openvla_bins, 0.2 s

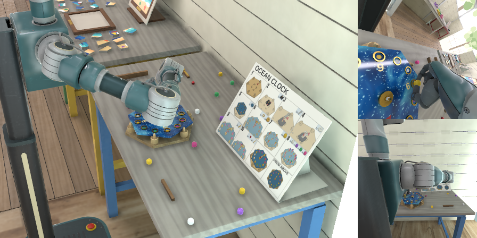R -98 -58 1895, 14 67 73, -88 -25 40, 6, tips 18 32 107, 19 60 108, 7 45 63, -10 43 56, -22 42 51. Base. Camera 1049, 0 -83 -55

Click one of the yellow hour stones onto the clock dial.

128 132 131 133 130 126 0 128 128 128 128 128 128 128 128 128 128 128 128 128 128 128 128 128 128
